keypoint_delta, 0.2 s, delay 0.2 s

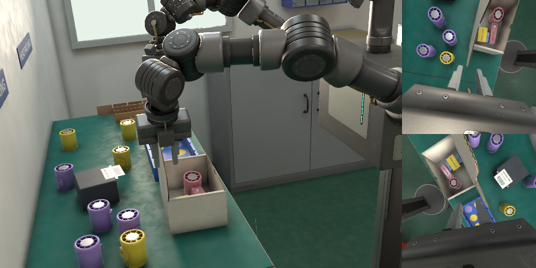R -137 402 1266, -3 97 -26, -100 -1 6, 30. L -109 434 903, -6 95 31, 98 0 21, 30. Base. Camera 697, -3 39 92, 100 7 0

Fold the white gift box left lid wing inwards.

R443529532514502520516503496 L497500500502500500501500501 B500500500
